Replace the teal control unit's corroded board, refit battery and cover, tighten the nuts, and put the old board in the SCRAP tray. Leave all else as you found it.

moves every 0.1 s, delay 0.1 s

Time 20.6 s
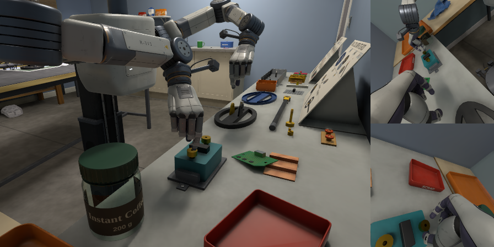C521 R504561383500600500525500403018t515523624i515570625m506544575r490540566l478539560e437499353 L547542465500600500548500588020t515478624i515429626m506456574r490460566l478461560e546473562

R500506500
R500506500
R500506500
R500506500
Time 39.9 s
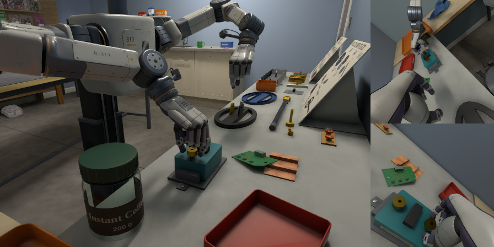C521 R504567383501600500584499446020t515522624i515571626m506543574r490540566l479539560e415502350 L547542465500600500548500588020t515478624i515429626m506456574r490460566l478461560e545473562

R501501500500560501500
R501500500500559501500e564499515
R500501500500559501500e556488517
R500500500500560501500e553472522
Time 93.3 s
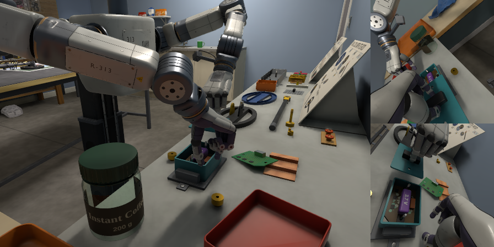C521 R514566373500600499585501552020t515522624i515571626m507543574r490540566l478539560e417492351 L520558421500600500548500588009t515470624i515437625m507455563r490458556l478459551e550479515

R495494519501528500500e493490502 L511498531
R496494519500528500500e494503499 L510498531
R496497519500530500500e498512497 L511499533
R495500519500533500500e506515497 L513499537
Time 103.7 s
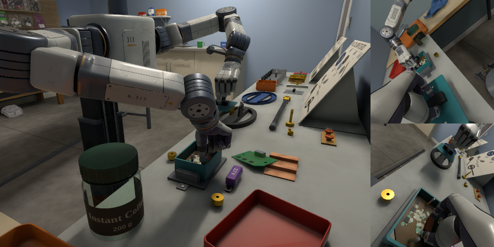C521 R515577390500600500548500588015t515526624i515568626m506543574r490540566l479539560e429508351 L534556459500600500548500588009t515470624i515437625m507455562r489457556l478459551e551484557

Rt502526491i504471489m500500497r500500497l501500497
Rt503530489i506468487m500500497l501500497
Rm500500497r500500497l501500497
R500498500m500500497r500500497
R500496500m500500497l500500498
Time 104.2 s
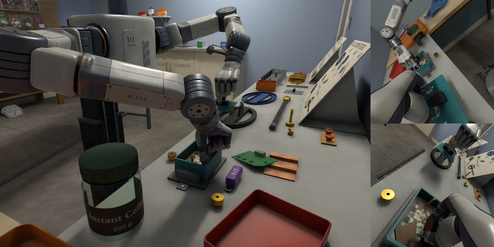C521 R515577390500600500548500588013t515527624i515567625m506543570r491540562l480539556e429508351 L534556459500600500548500588009t515470624i515437625m507455562r489457556l478459551e551484557

R500493500m500500497r499500497l500500498
R500489500
R500486500m500500497r500501497l500501498
R500483500
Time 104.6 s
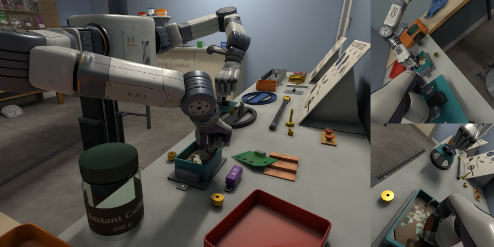C521 R515575390500600500548500588013t515527624i515567625m506544567r490540559l479540553e429508351 L534556459500600500548500588009t515470624i515437625m507455562r489457556l478459551e551484557

R501482499m500500497l500501498
R501479499
R500479500m500501498r499501499l500501499
R500479500
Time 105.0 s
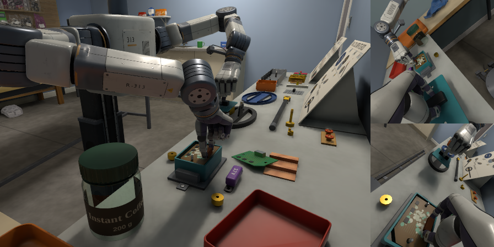C521 R515569390500600500548500588013t516527624i515566625m506544563r491541557l479541551e428506351 L534556459500600500548500588009t515470624i515437625m507455562r489457556l478459551e551484557

R501481499
R503479498t501530488m500501500r500502499
R504476497500501500500e498489500
R504474494500503500500e497489500
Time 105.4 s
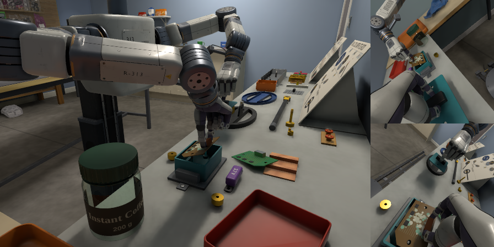C521 R515562390501600500548500588014t516526624i515566625m506545562r490543556l478541551e427504351 L534556459500600500548500588009t515470624i515437625m507455562r489457556l478459551e551484557

R503478488500510501500e495490500
R505482478500518501500e487493499
R509487462500529500500e483494499
R513494450500538500500e481495499
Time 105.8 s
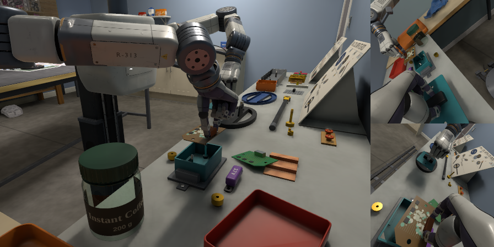C521 R516553384500600500562500579014t515526624i515566625m506545562r490543556l478541551e425500351 L534556460500600500548500588009t515470624i515437625m507455562r489457556l478459551e551484557

R516502441500546500500e482497499
R517507439500549500500e489495500
R517513437500550500500e496496500
R517516437499551500500e504495501
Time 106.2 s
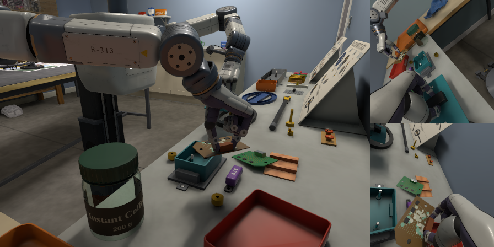C521 R522554361500600501596500529014t515526624i515566625m506545562r490543556l478541551e418498351 L534557459500600500548500588009t515470624i515437625m507455562r489457556l478459551e551483557

R517519438499550501500e514496501
R517520439499550500500e523496502
R516518443499546500500e527496503
R514515451498540500500
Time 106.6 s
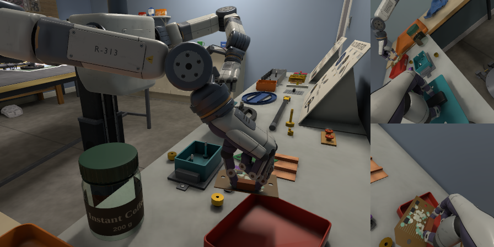C521 R528561336500600501593501463014t515526624i515566625m506545562r490543556l478541551e423497351 L534556459500600500548500588009t515470624i515437625m507455562r489457556l478459551e551484557

R510511464499530500500
R507508476499520500500
R503505488499511501500
hold
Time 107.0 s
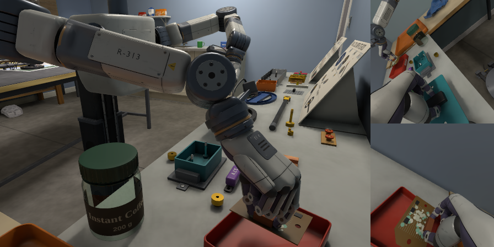C521 R531565323500600501573500432014t515526624i515566625m506545562r490543556l478541551e432497352 L534556459500600500548500588009t515470624i515437625m507455562r489457556l478459551e551484557

R500501500
hold
hold
R500503501
R500507501
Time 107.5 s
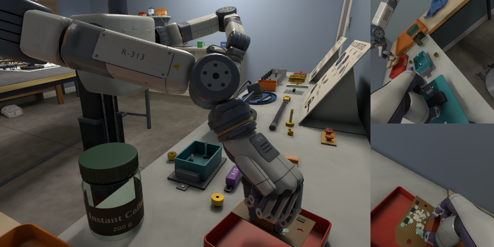C521 R531565322499600500572500430014t515526624i515566625m506545562r490543556l478541551e433497352 L534556459500600500548500588009t515470624i515437625m507455562r489457556l478459551e551484557

R500513502
R500518502500500499500
R500523502
R500525502
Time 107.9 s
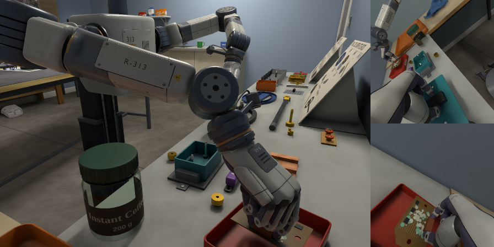C521 R531571323500600500572500430014t515526624i515566625m506545562r490543556l478541551e434499352 L534556459500600500548500588009t515470624i515437625m507455562r489457556l478459551e551484557

R501523501e507506501
R501519500
R500515500
R499512500
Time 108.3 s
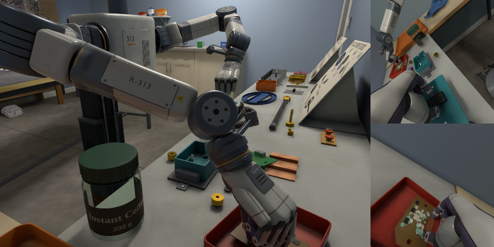C521 R531580324500600500572500430014t515526624i515566625m506545562r490543556l478541551e436502352 L534556459500600500548500588009t515470624i515437625m507455562r489457556l478459551e551484557

R500507500
R500504500
hold
hold
